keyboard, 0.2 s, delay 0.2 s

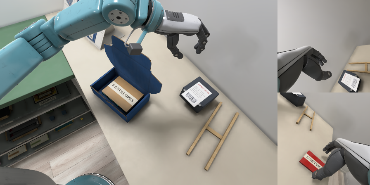R 176 576 -136, -1 100 0, 93 1 36, 79, tips 15 0 124, 21 94 125, 4 94 125. L 146 301 310, 43 90 4, -90 43 -9, 33, tips 15 -23 125, 21 -71 125, 4 -71 125. Base. Camera 644, 2 86 51, 100 -2 0

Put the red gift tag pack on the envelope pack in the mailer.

R> f23 j1 x1 L> x1
